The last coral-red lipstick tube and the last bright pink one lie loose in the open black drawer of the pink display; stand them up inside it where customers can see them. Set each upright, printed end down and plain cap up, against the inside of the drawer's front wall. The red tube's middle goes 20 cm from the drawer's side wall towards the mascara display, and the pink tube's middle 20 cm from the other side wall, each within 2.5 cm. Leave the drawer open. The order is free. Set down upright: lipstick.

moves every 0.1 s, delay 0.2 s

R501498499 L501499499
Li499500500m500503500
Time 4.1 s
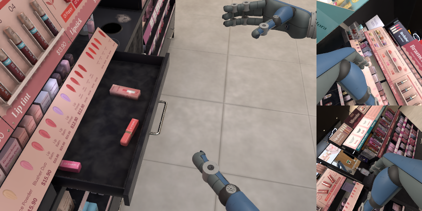C546 R573642488406506465466512593153t526483696i537667699m507668700r478668694e666546521 L509626318426505567565485574154t526517696i537333699m507332700r478331694e596520298

Li496500500m500531498r500517502
Li493500499m501569477r500566490
L501498498i492500499m503586440r502594454
Li494500499m503563433r504580417
Lm503527452r504537426
Lm501506481
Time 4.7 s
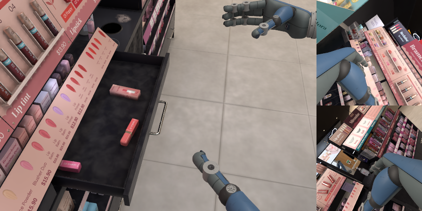C546 R573642488406506465466512593153t526483696i537667699m507668700r478668694e666546521 L509626318426505567566485574117t526517696i529333698m509416658r479416666e596520298

L501499499m500502490r500500488
Lm500500492
hold
hold
hold
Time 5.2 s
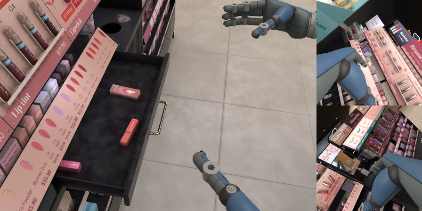C546 R573642488406506465466512593153t526483696i537667699m507668700r478668694e666546521 L509626318426505567565485574110t526518696i527334697m510430621r481436607e596520298

hold
L499501504494498503500t500492502i499517503
L497504511487496505500t500489502i499520503
L495507520479494508500t500490501i500517501
L493509525474492509500t500488500i500511500
L492511529470491510500t500490500i500510500e499530560
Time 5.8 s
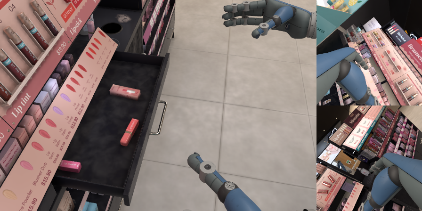C546 R573642488406507465466512593153t526483696i537667699m507668700r478668694e666546521 L508627321423510563563498577090t527507698i526353700m511430620r481436607e595523306

L490512532468492510500t500489500i500512500e494530539
L490513532466493508500t500489500i500511500e492528525
L489514532465494507500t500489500i500511500e490526513
L489513532465496505500t500489500i500505500e491523509
L488513533465497503500t500490500i500504500e492521508
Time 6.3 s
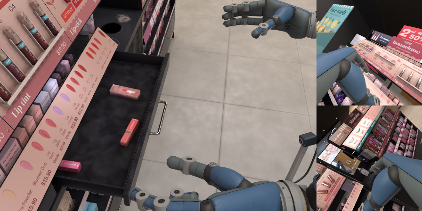C546 R573642488406507465466512593153t526483696i537667699m507668700r478668694e666546521 L503634333414526545552543574065t527490698i527369700m511430619r481436607e594533324

L488513534465499501500t500490500e492517503
L488513534464500500500t500498500i500507500m500500499r500500499e495513505
L488514535464502498500t500499500i500501500m500501500r500499500e495510500
R501498498 L487514535464504496500t500497500i500503500e496506498
L486513536465505493500t500497500i500497500m500500501e497501495
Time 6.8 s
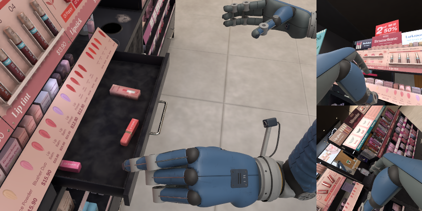C546 R573642488406507465466512593153t526483696i537667699m507668700r478668694e666546521 L497641347413544522549577542052t527480698i527376700m511430619r481436606e592539326

L485513536466506491500e500497497
L485514537467508489500r500501500e501494495
L485514537468510488500e504492500
L485514538469512486500e503491495
L485514539470513484500e506490502
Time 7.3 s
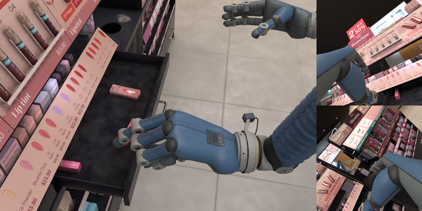C546 R573642488406507465466512593153t526483696i537667699m507668700r478668694e666546521 L490650362421561500561579496050t527478698i527373700m511430620r481436607e593537326

L484514539471514482500e503492497
L483515539473516480500e502496499
L483515539476517479500e501501502
L483515538479519479500e501507509
L484513536483519480500e501513518
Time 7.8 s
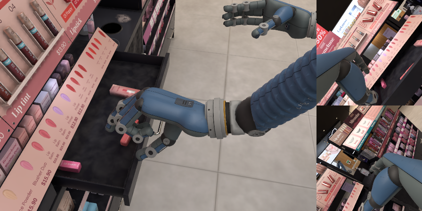C546 R573642488406507465466512593153t526483696i537667699m507668700r478668694e666546521 L483659378439577483574549454050t527478698i527373700m511430620r481436607e596533327

L485512533487518481500
L486513530490517482500
L486514530493518484500
L488516529495517486500e496551532
L490518525496515488500e485555515
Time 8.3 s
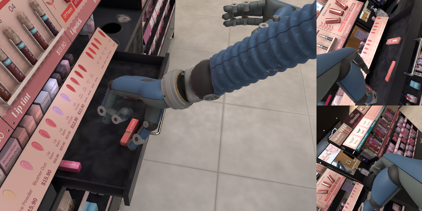C546 R573642488406507466466512593153t526483696i537667699m507668700r478668694e666546521 L477667392460589477568512428050t527478698i527373700m511430620r481436607e600540342

L493521517497511491500e480552503
L496521509499507495500e480543496
L498516502e485530495
L500508499501501500500e491520495
Le494515498
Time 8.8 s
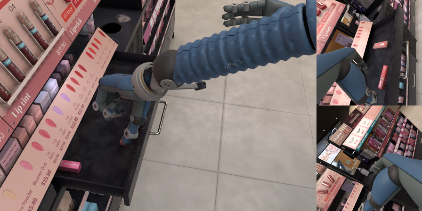C546 R573642488406507465466512593153t526483696i537667699m507668700r478668694e666546521 L474676400470593478556499417050t527478698i527373700m511430620r481436607e595557346

R502498499
hold
hold
L501505496
L500511496501500501500
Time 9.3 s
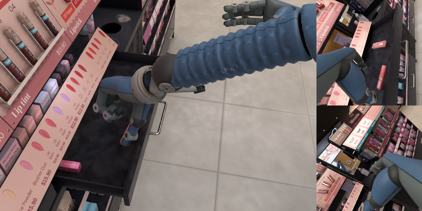C546 R573642488406506465466512593153t526483696i537667699m507668700r478668694e666546521 L474677401469593478556499417050t527478698i527373700m511430620r481436607e594557345

L500515495
L500515496
L501512496
L502509497
L501504497
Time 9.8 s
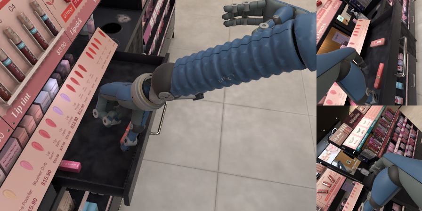C546 R573642488406507465466512593153t526483696i537667699m507668700r478668694e666546521 L473683400469593479556500417050t527478698i527373700m511430620r481436607e592561343

hold
hold
hold
L499498502
L495498508
L490498513
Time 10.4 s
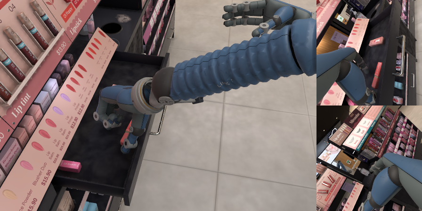C546 R573642488406506465466512593153t526483696i537667699m507668700r478668694e666546521 L473684400469593479556500417050t527478698i527373700m511430620r481436607e592562343

L487498515
L487497513
L488497511
L491497508
R501498498 L493498506
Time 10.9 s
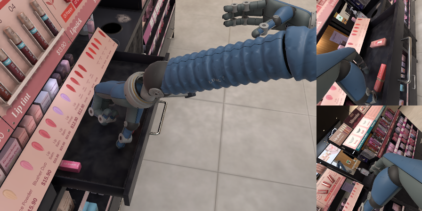C546 R573642488406507465466512593153t526483696i537667699m507668700r478668694e666546521 L468684405470593479556499417050t527478698i527373700m511430620r481436607e592575347

L497498503
L500498500501500501500
hold
hold
hold
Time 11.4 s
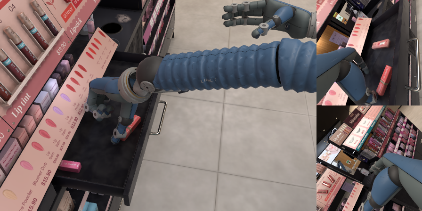C546 R573642488406507465466512593153t526483696i537667699m507668700r478668694e666546521 L464684409469593479556500417050t527478698i527373700m511430620r481436607e591581347

hold
hold
L503496495
L504495494
hold
L504495495
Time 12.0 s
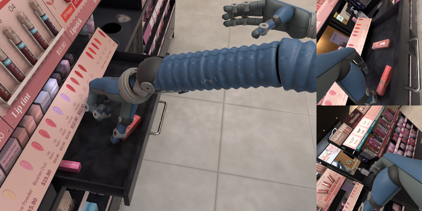C546 R573642488406506465466512593153t526483696i537667699m507668700r478668694e666546521 L465684408469593479556500417050t527478698i527373700m511430620r481436607e591580347

hold
hold
hold
L504494495504499503500t500492500i500507500
L505491493508498506500t500487500i500512500
L507487491511497507500t499487500i500512500
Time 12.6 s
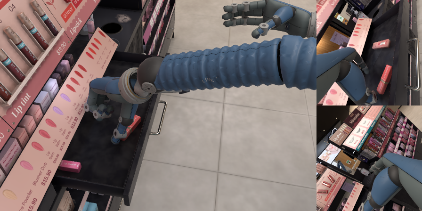C546 R573642488406506465466512593153t526483696i537667699m507668700r478668694e666546521 L465684408469593479556500417050t527477698i527373700m511430620r481436607e591578347

L508487489512497506500t500489500i501513500
L508489489513497504500t500490500i501512500
L507490489514498504500t500491500i500506500
L506490490516498502500t500495500i500505500
L506490489518498500500t500498499i500504499
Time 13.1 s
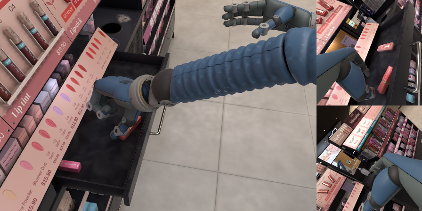C546 R573642488406506465466512593153t526483696i537667699m507668700r478668694e666546521 L467679406460591492559519421022t527459698i528392700m511430620r481436607e585561330

L505490489520498498500t500493498i501511498m500500496r500499496e473531426
L505490488523498496500t500499500i500501500m500499500r500499500e477540426
L505491488527498492500m500500501r500500501e481554423
R501498499 L505493486529498487500
L503496484529498482500
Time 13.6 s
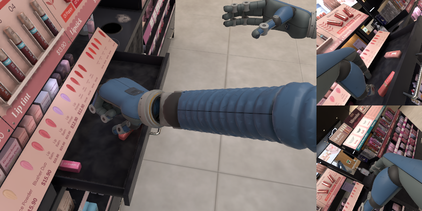C546 R573642488407507465466512593153t526483696i537667699m507668700r478668694e666546521 L470674405458590515561540432013t527453697i528398699m511430618r481435605e575568296

L501498483527498477500
L501500485523499473500
L502501488518499470500
L502499491512500470500
L502499493506500472500
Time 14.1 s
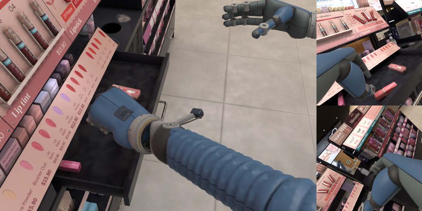C546 R573642488407507465466512593153t526483696i537667699m507668700r478668694e666546522 L472673402483587547576542450016t526455698i528396700m511430620r481436607e573584277

L502497495501500475500
L501499495498499478500
L502504496496499482500
L502509497495499486500
L503513499495500491500
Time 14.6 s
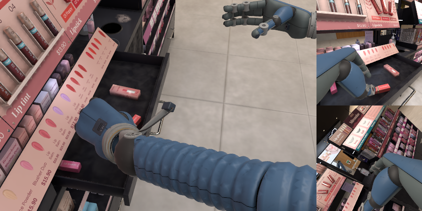C546 R573642488406507465466512593153t526483696i537667699m507668700r478668694e666546522 L475673400518582554587512452016t526455698i528396700m511430620r481436607e573580292

R501498498 L503513500
L503509499498500499500
hold
L502499497
hold
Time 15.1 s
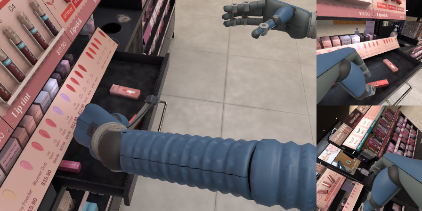C546 R573642488406507465466512593153t526483696i537667699m507668700r478668694e666546522 L475678400528582551588500452016t526455698i528396700m511430620r481436607e574585300

hold
Lm499500500
hold
L503499499
Li501500500
L503499499
L502499499
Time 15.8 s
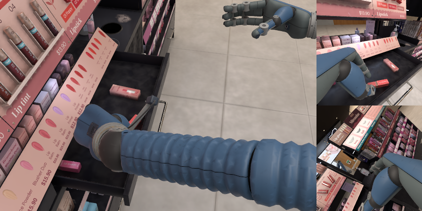C546 R573642488406506465466512593153t526483696i537667699m507668700r478668694e666546522 L475678400527582550588500452016t526455698i528396700m510430620r481436607e574585300

hold
hold
hold
L503500498
L504502499
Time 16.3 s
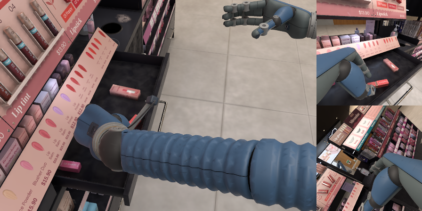C546 R573642488406507465466512593153t526483696i537667699m507668700r478668694e666546522 L475679401527582550588500452016t526455698i529396700m510430620r481436607e574585301

L504504499
L504505500
L504505500
L504505500m499500500
L504505499500500500500
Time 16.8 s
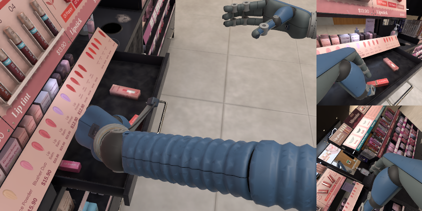C546 R573642488406507465466512593153t526483696i537667699m507668700r478668694e666546522 L476681401528582550588500452016t526455698i529396700m510430620r481436607e574587301

L504504499
L504504499
L504504500i500499500m499500500
L504505500
L504505500500501500500i501499500m499500500
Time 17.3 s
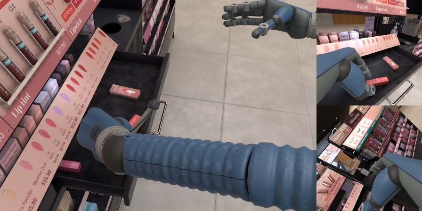C546 R573642488406507465466512593153t526483696i537667699m507668700r478668694e666546522 L476684402528582550588500452016t526455698i530396700m509430620r481436607e574589302

L504505499m499500500
Li501499500m498500499
L503498498i501499500
Li502499500
hold
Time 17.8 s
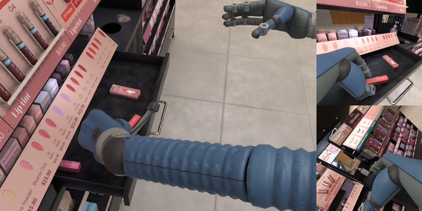C546 R573642488406506465466512593153t526483696i537667699m507668700r478668694e666546522 L477685402529582550587500451016t527455698i532396700m507429620r481436607e574591303

Lt499500500i501499500m499501500
hold
Lm499500500
Lt499498500i499499500
L502498498t500495500i500503500
Lt500494500
Lt500495500m499500500
Lt500495500i501503500
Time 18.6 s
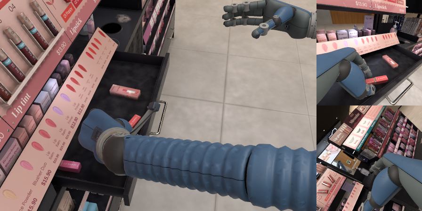C546 R573642488406506465466512593153t526483696i537667699m507668700r478668694e666546522 L477685402528582550587500451013t527452698i534397700m506430619r481436607e574591303

Lt500495500i501503500
Lt499495500i501503500m499500500
Lt499495500i499504500m500500501
Lt500496498i498504498m501500499r500500499
Lt501490496i498510496m503500496r500500496
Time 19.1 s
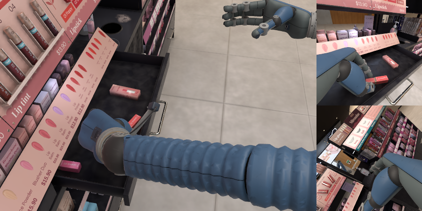C546 R573642488406506465466512593153t526483696i537667699m507668700r478668694e666546522 L477685402528582550587500451005t527445699i536399700m505430619r481436607e574591303

Lt501486495i499514495m503501495r500500495
L503495497t501490497i498509497m502501495r500500495
L502491496t501495499i498505499m502500495r500500495
L501485496i498505499m501500495r500499495
L501480495m501500495r500499495
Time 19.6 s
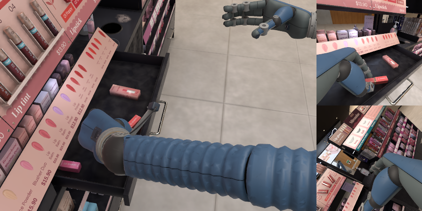C546 R573642488406506465466512593153t526483696i537667699m507668700r478668694e666546522 L477685402528582550587500451002t525444697i532401699m508431614r481435601e574590303

L502482495m501500495r500499496
L502488496t502493498i500506498m501500495r500499496
Lt502491498i500508498m501500495r500499496
Lt501493498i499506498m501499496r500499496
Lr500498497
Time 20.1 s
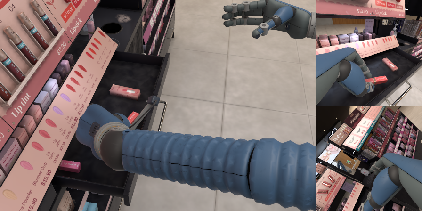C546 R573642488406506465466512593153t526483696i537667699m507668700r478668694e666546522 L476679401528582550587500451003t525445698i530400699m510431606r481434594e574586302

Lm500498498r500498498
L504489499502500502500r500498499
L505477502504502505500
L508468506508504511500i501507499
L512467512512507518500t501493498i502508498
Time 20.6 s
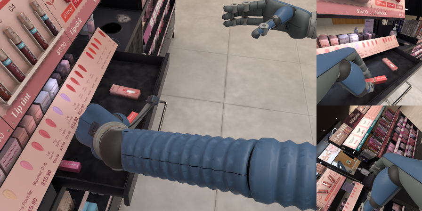C546 R573642488406507465466512593153t526483696i537667699m507668700r478668694e666546522 L476678402527582551587501451004t525444697i529400699m511428602r481431590e574584299

L516474515513509523500t500493498
L517479518514510527500t500491498i501510498
L516483519512510530500t501488497i501511497
L516486520510510532500t502487496i501513496
L516489520507509533500t502485496i502515496
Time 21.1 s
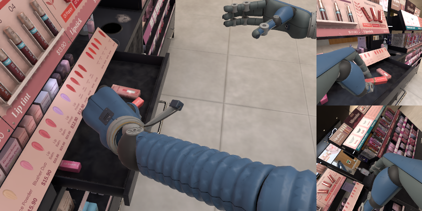C546 R573642488406506465466512593153t526483696i537667699m507668700r478668694e667546522 L480667409509580560576534444004t523444697i529401700m511428601r481431590e573588279

L516492520504509533500t503485495i502515495
L516496521501508533500
L515498521498507534500
R501498499 L516500522494506533500
L516501522491506533500
